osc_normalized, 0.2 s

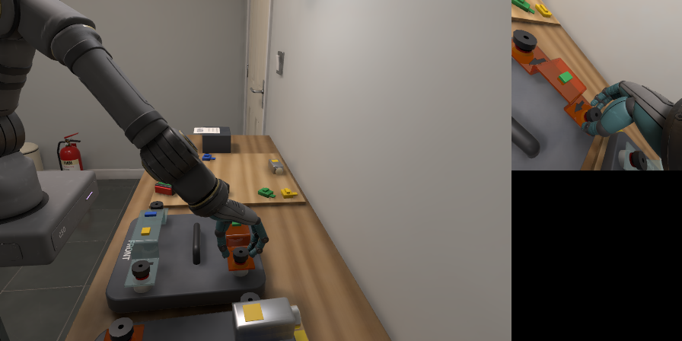R 526 -175 76, 0 0 -100, 100 9 0, 33, tips 12 17 105, 19 62 105, 5 62 105. Base. Camera 478 -611 424, 15 90 -40, 99 -14 5

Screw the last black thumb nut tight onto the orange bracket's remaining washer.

[0.004, -0.006, 0.004, 0.000, 0.000, 0.000, 0.22, 0.000, 0.000, 0.000, 0.000, 0.000, 0.000, 0.000, 0.000, 0.000, 0.000, 0.000, 0.000]
